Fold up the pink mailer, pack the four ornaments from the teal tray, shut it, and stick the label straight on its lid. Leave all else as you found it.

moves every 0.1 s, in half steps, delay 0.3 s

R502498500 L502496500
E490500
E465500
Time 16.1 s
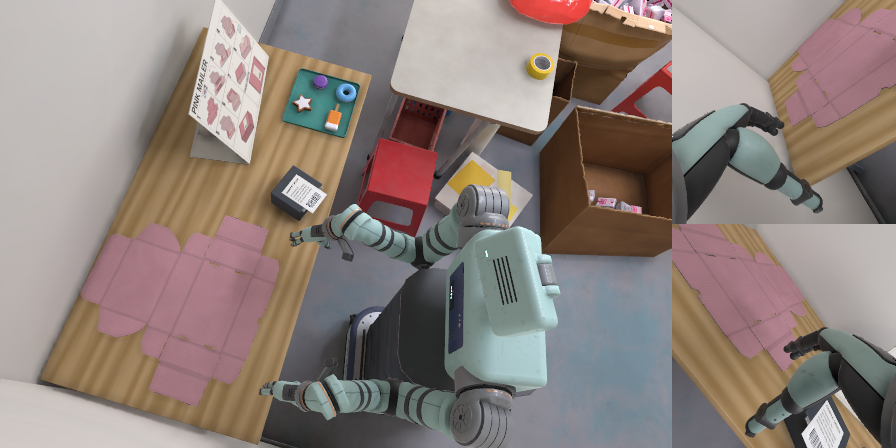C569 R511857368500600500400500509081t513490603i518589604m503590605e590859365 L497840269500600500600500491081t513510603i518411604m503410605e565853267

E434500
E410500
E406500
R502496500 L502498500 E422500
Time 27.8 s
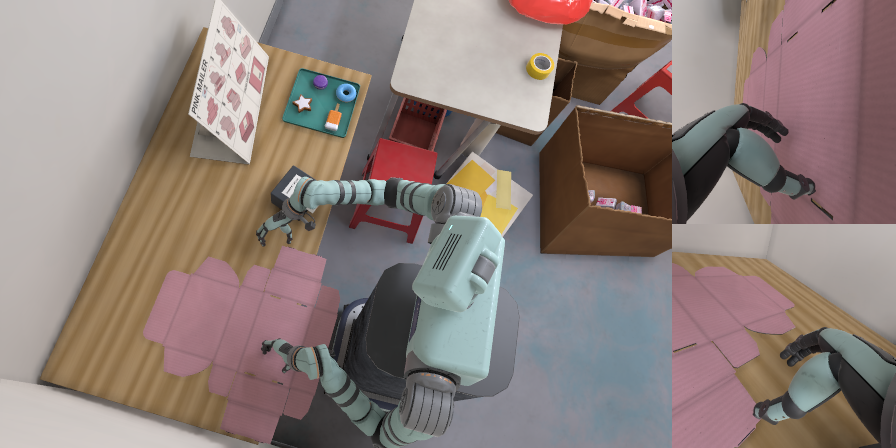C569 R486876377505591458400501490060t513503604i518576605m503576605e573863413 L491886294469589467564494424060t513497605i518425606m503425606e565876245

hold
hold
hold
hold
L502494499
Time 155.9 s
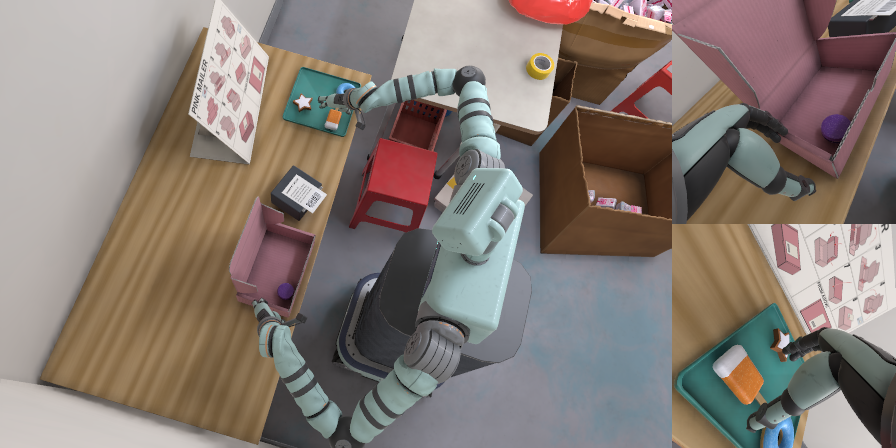C569 R529880492508595530403500526072t513498605i518581606m503582605e617813476 L486872323527595515572490431060t513497604i518424605m503425605e535847244

R500530497t500513500i500488500m500488500
R500516497t500507500i500489500m500489500
Rt500504500i500495500m500495500
Ri500498500m500500499
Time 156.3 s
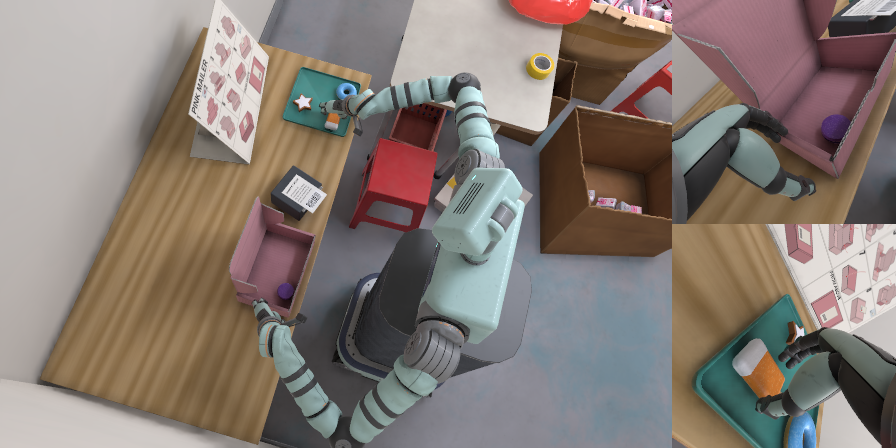C569 R529889492508595530404500527043t513512605i518567605m503568605e616819475 L486872323527595515572490431060t513497604i518424605m503425605e535847244

Rt501509498i500496499m500500499 Li499498501
Rt501515497i500493498m500497499
Rt501516497i500491498m500496499
Ri499490498m500494499
hold
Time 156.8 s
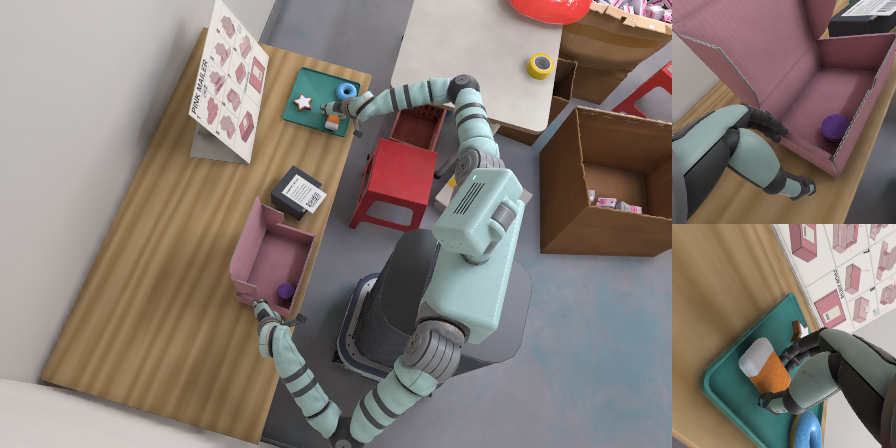C569 R529889492508595530404500527038t513514604i518565605m503566605e616820474 L486872323527595515572491431060t513497604i518424606m503425605e535847244

hold
R500476500 Li500498499
R500452500
R498428494
R496414483500496500500
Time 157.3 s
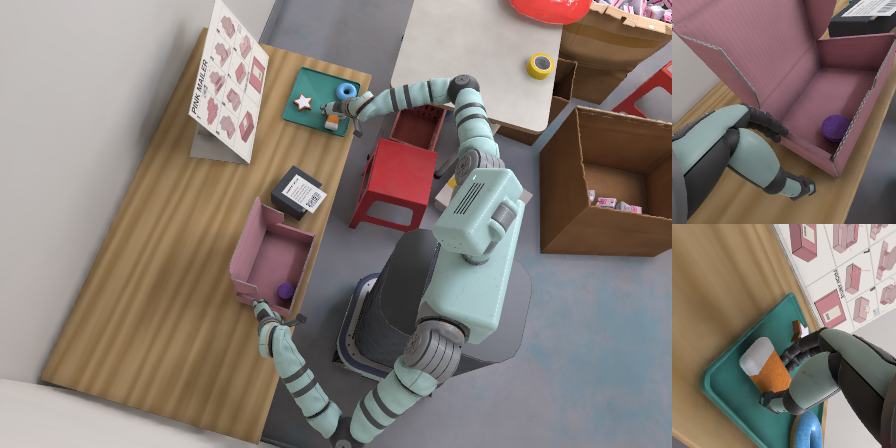C569 R529888492508595530404500527037t513515604i517564605m503565605e616818475 L486872323527595515572491431060t513497604i518425606m503425605e535847244

R492434447500488500500
R485464410500480500500
R482480395500478497500
R483486394499478498500
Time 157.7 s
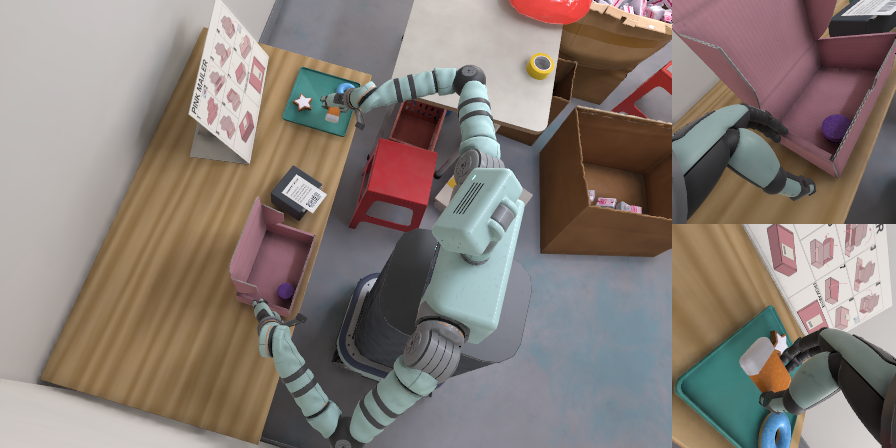C569 R528873487507595530403499523037t513515604i517564605m503565605e618809476 L486872322527595515572490432060t513497604i518424605m503425605e535847244

R483486397500476500500
R484484398500476500500
R483482397498478501500 Li499498500
R483482397497478500500
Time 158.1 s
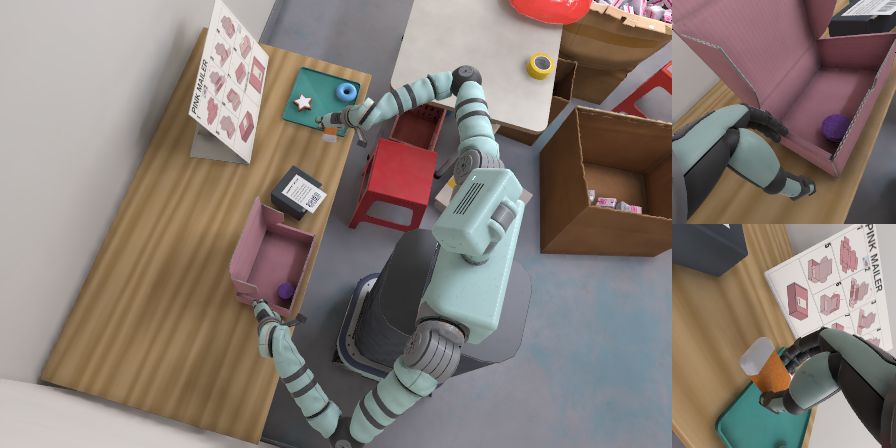C569 R524869464502595532400500506037t513515604i517564605m503565605e614813476 L486872322527595515572490432060t513497604i518424605m503425605e535847244

R483484397499476498500
R483488397500478500500
R484496398500478500500
R483500400500478500500 Li498499501
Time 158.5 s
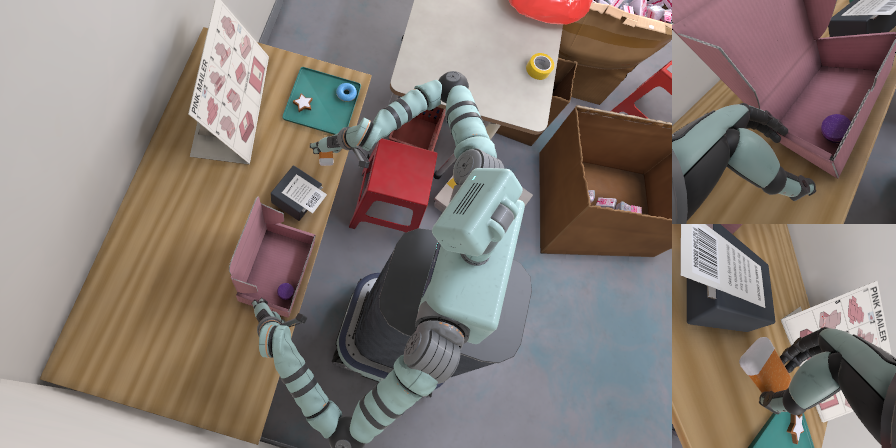C569 R519866439496595531401500487037t513515604i517564605m503565605e604819474 L486872322527595515572490431060t513497604i518424605m503425605e535847244

R482500395498478501500
R483500394497480500500e429530462
R483500397499480498500
R483500397500478500500
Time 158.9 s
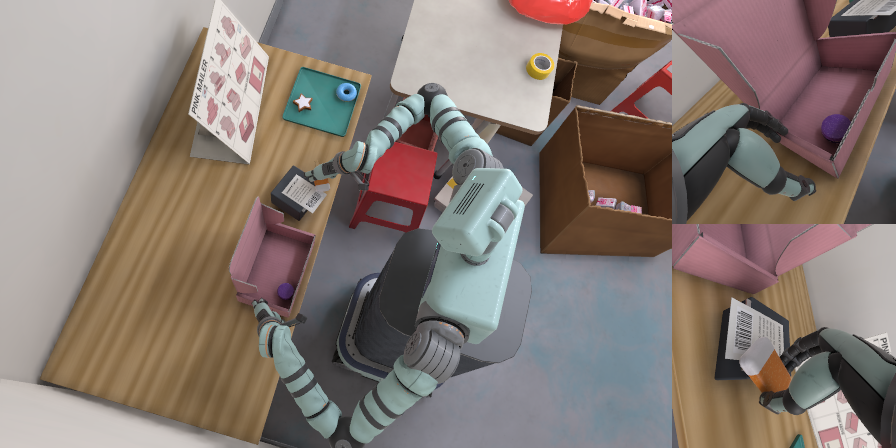C569 R516866419491595531404500472037t513515604i517564605m503565605e590828468 L486872323527595515572490431060t513497604i518424606m503425605e535847244

R487498396498478501500
R489498395498480501500
R474500401500484500500
R455500409500490500500 Li499498499
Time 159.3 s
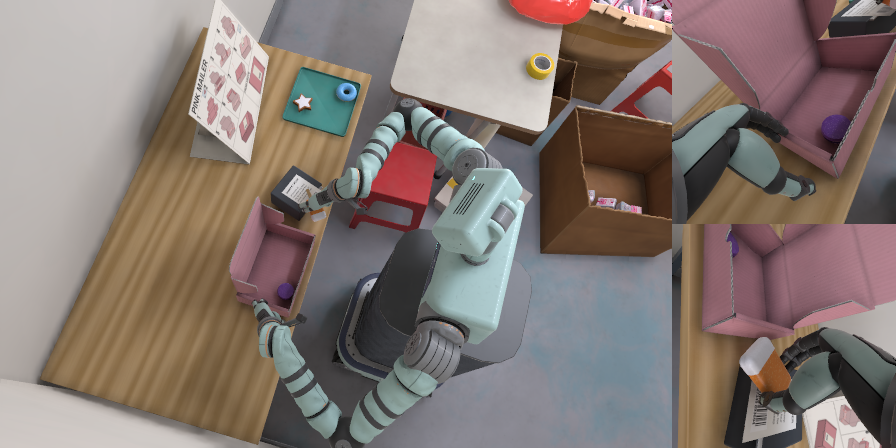C569 R512866396486595529410500457037t513515604i517564605m503565605e575833457 L486872323527595515572491431060t513497604i518425606m503425605e535847244

R438500416
R428502423t500515497
R429502425498498501500
R431500424
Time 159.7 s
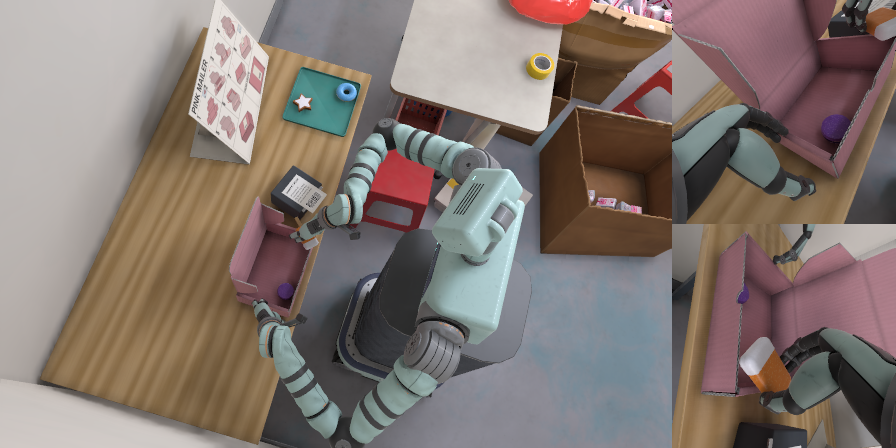C569 R503867375485595528413500450037t513515604i517564605m503565605e560836441 L486872322527595515572491431060t513497604i518424605m503425605e535847244

R430494422498500501500
R429496421
R431518424
R440546437
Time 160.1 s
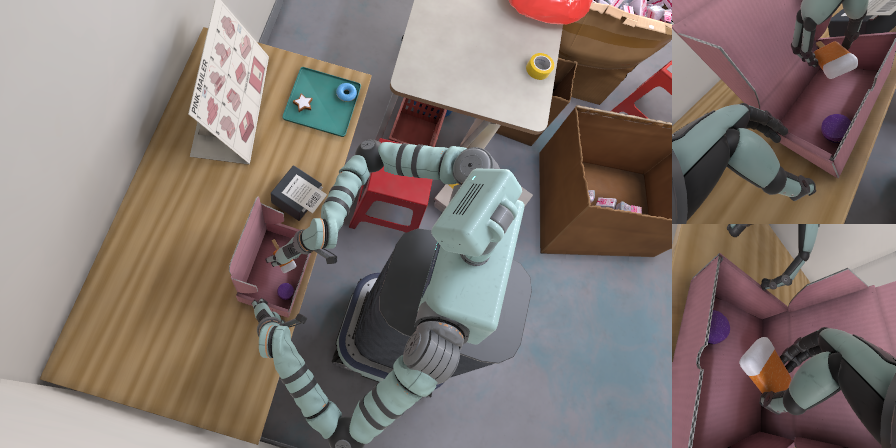C569 R487867358485595528414501450037t512515604i517564605m503565605e549834422 L486872322527595515572491431060t513497604i518424605m503425605e535847244

R471572474
R502584506e515530497
R509564516
R504534509
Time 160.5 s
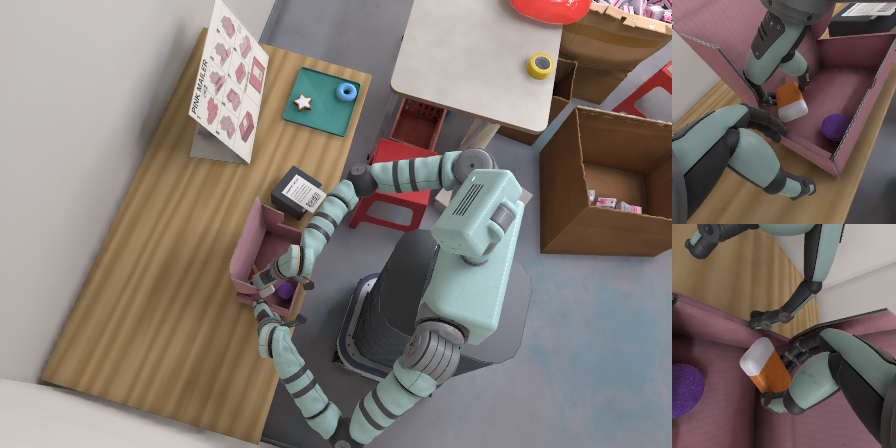C569 R476877344485595528413501450037t512515604i517564605m503565605e545833405 L486872322527595515572491431061t513497604i518424605m503425605e535847244

R501524504 Li498499501
R501524502 Li498499501
R501514502
hold
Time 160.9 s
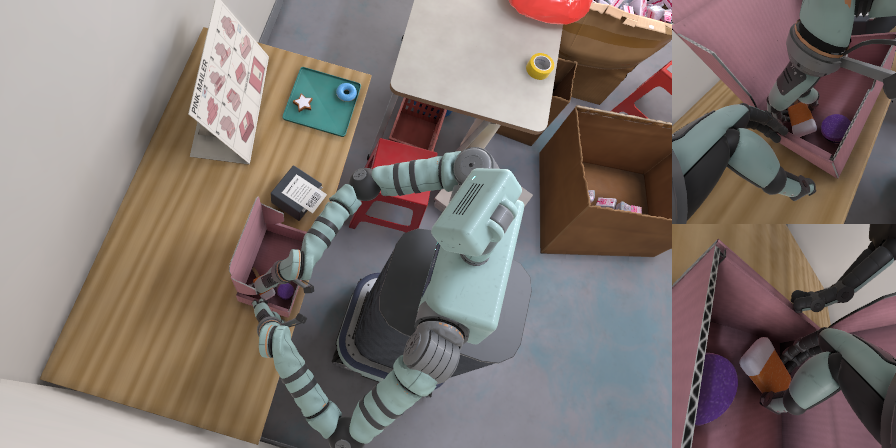C569 R477887346484595527413500450037t512515604i517564605m503565605e547837406 L486872322527595515572491431061t513497604i518424605m503425605e535847244

R501498502
hold
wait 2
R501498502 Li498499499
R502498503
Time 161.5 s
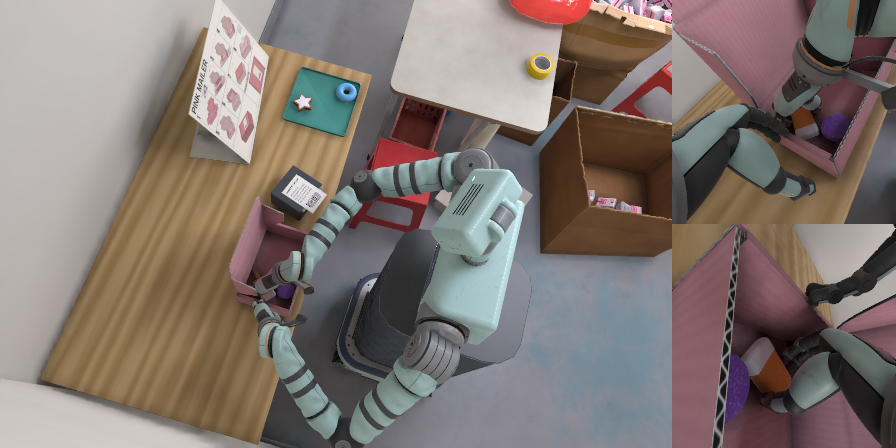C569 R477889346484595527413500450037t512515604i517564605m503565605e548838406 L486872322527595516572491431060t513497604i518425606m503425605e535847244

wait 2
R501498502
hold
R500496500t500508499i500495500m500497500
R499494498t499500500i500499500m500499500
R499494498t500499500i500501500m500501500
R503492500t500498500i500502500m500502500
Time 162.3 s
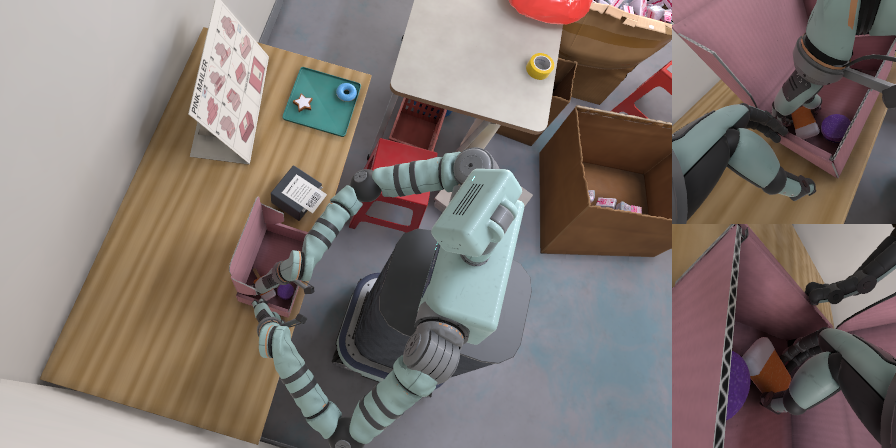C569 R477889347484595527413500450037t512515604i517564605m503565605e548838406 L486872322527595515572491431060t513497604i518424605m503425605e535847244

R508474504t500498500i500503500m500503500 Li499499501
R513446508t500498500i500503500m500503500
R519420513t500492500i500508500m500508500
R526404519t501487500i500513500m500513500e491472539
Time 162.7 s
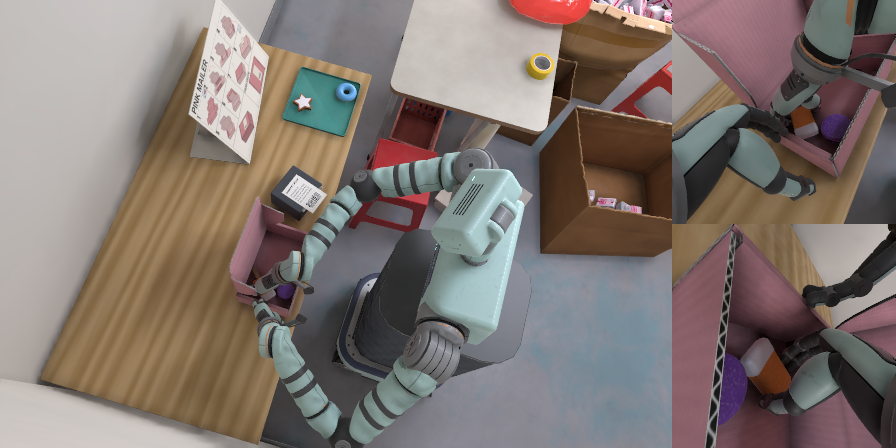C569 R477888346484595527413500450041t512512604i517566605m503567605e547838407 L486872322527595515572491431060t513497604i518424605m503425605e535847244

R538418537t501486500i500513500m501512500
R555456564
R565484581 Li498500500
R566496586
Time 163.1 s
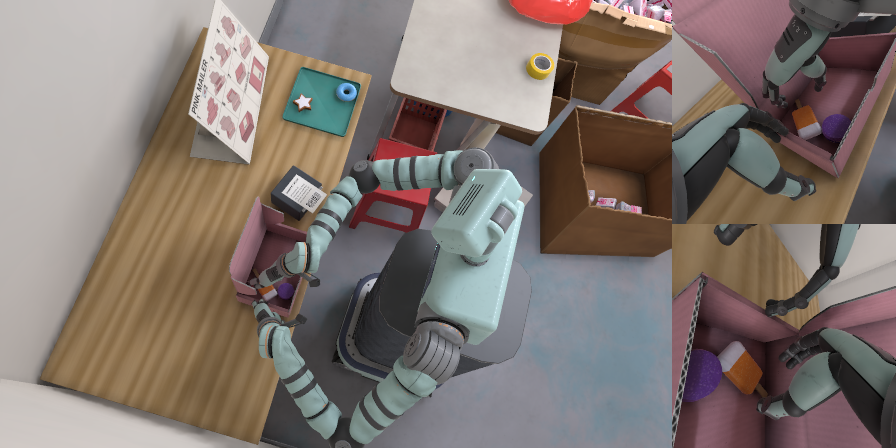C569 R482870350484595527414499450060t512504605i517576606m503577605e547833416 L486872322527595516572491431060t513497604i518424606m503425605e535847244

R568498582m500501500
R571498579
R568496582500502497500
R561496586499506498500
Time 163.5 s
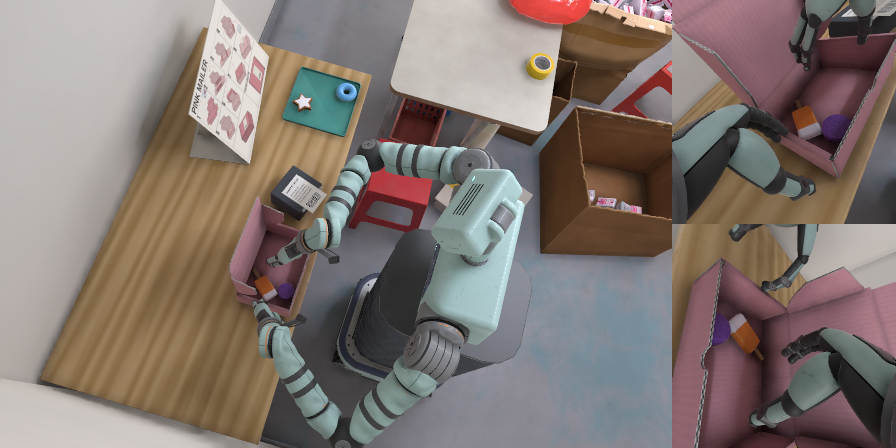C569 R496867367483595527414499450073t513496604i517582605m504581605e556837435 L486872322527595516572491431060t513497604i518425606m503425605e535847244

R537498587497516500500e558486567
R501500585497526500500 Li499499499
R479500581496532501500
R478500582494536502500
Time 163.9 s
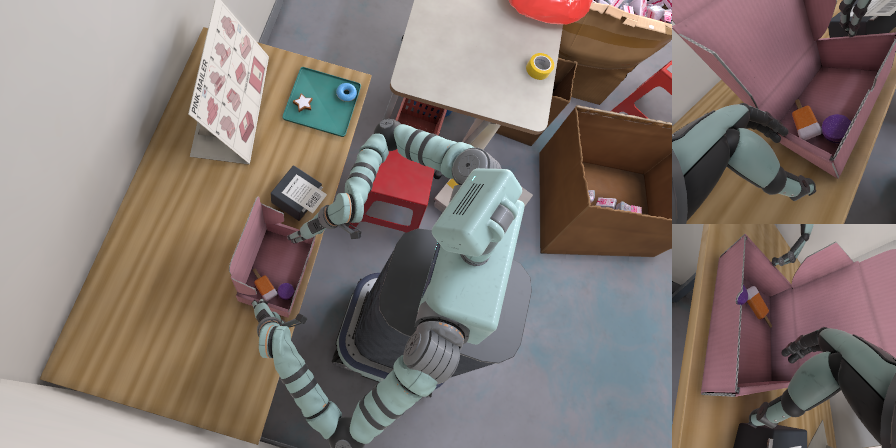C569 R510866385484595526412498453073t513496604i517582605m504582605e570836452 L486872322527595516572491431060t513497604i517424606m503425605e535847244

R483498583494536502500
R491498585495536503500
R498496583495534503500 Li499499501
R498496583494534502500
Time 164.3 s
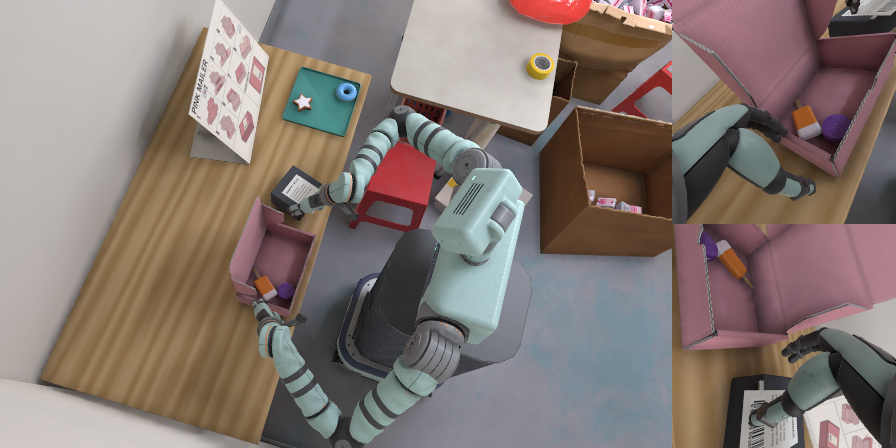C569 R506866403490596525403496476073t513496604i517582605m504582605e577834459 L486872322527595515572491431060t513497604i518424605m503425605e535847244

R496496584494536502500
R498498583495536503500
R496496584495534503500
R497496586495534503500
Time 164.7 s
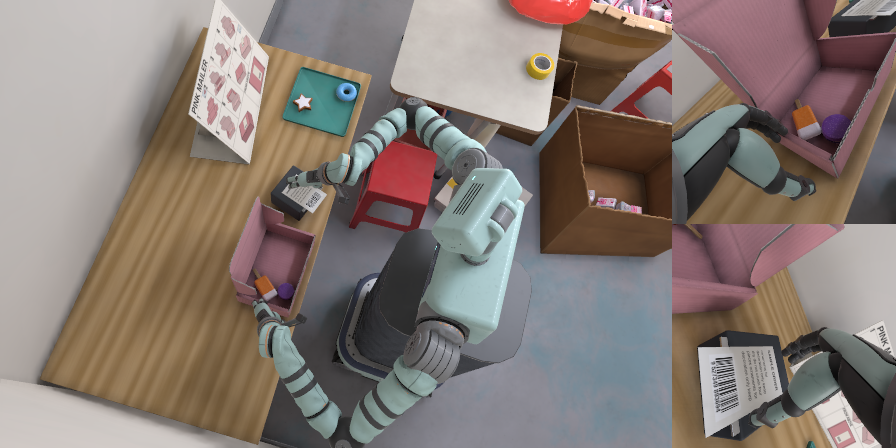C569 R505866422494597522400494502073t513496604i517582605m504582605e585832464 L486872322527595515572491431061t513497604i518424605m503425605e535847244

R497496586495536503500 Li499500500
R497496586494536502500
R496500584494534502500
R496508577495534503500
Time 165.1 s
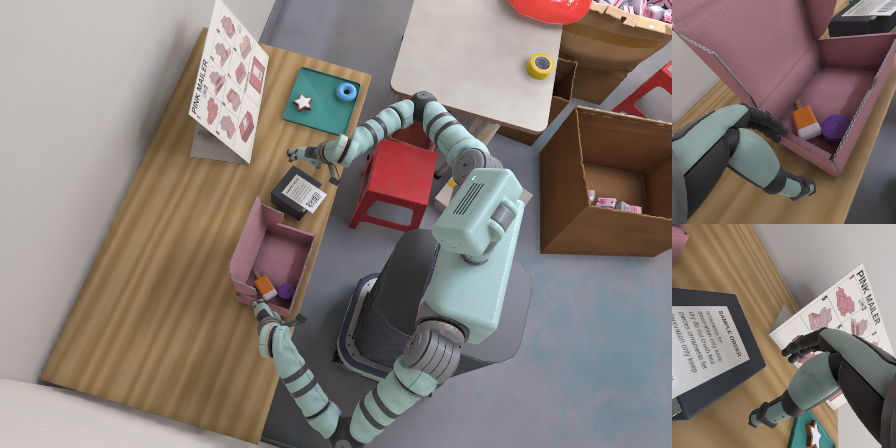C569 R505866440498598519405492529073t513496604i517582605m504582605e591830467 L486872322527595515572491431060t513497604i518424605m503425605e535847244

R498512573495534503500
R498514573497534502500e498496501
R497514576496536501500
R497512578494536502500
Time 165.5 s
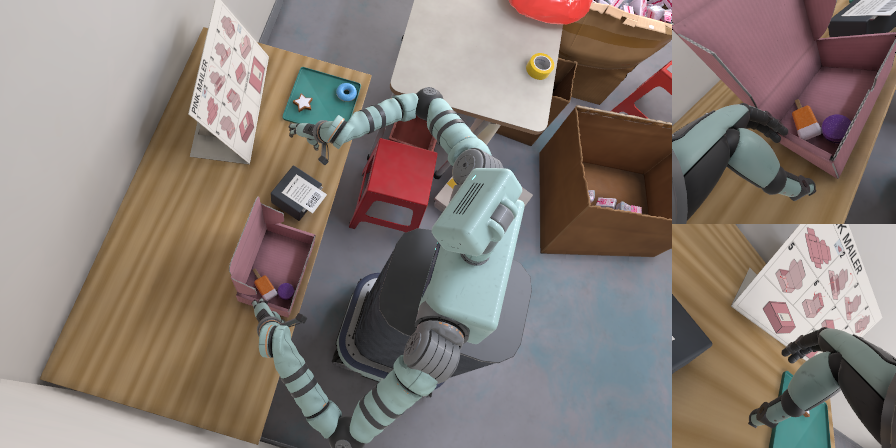C569 R504867458500599514416493554073t513496604i517582605m504582605e593829468 L486872323527595515572491431060t513497604i518424605m503425605e535847244

R498512577495534503500
R497512576495534503500
R496512577495534503500
R497512578495536503500
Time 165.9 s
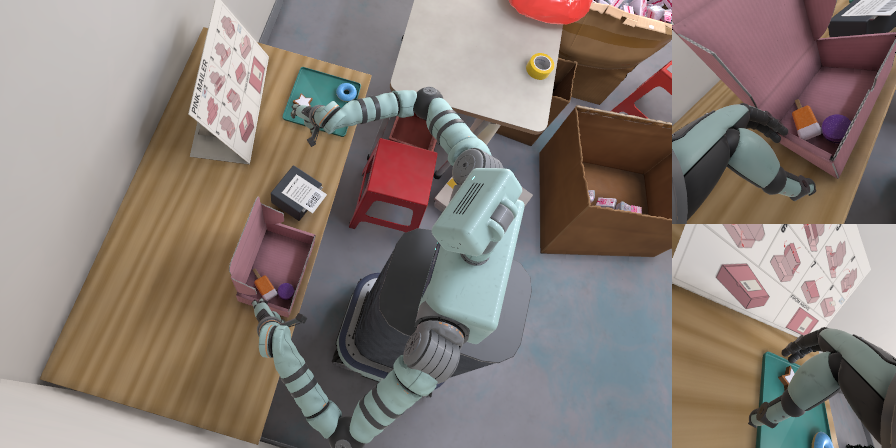C569 R503871476502600509434495575073t513496604i517582605m504582605e592828468 L486872323527595515572491431060t513497604i518425605m503425605e535847244

R498512577495534503500
R497512571497532502500
R497510561497528502500 Li499499501
R497506544497522502500
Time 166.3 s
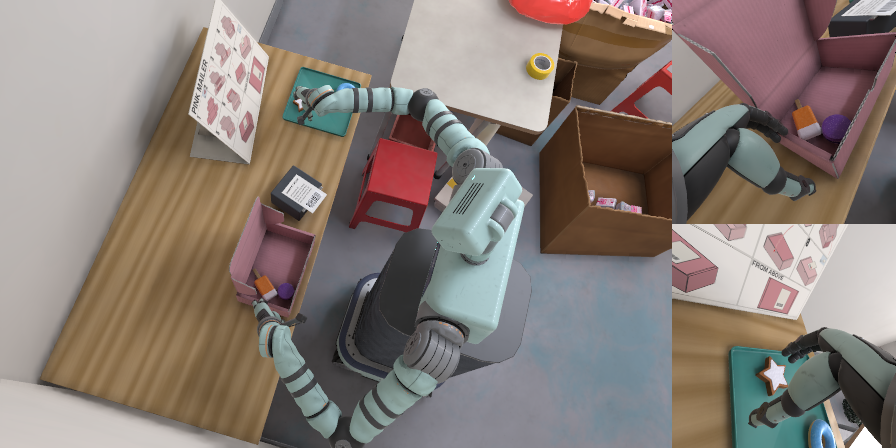C569 R503874493502600503456498590073t513496604i517582605m504582605e587829466 L486872323527595515572490431060t513497604i518424605m503425605e535847244

R499500526500514503500
hold
hold
R499498498
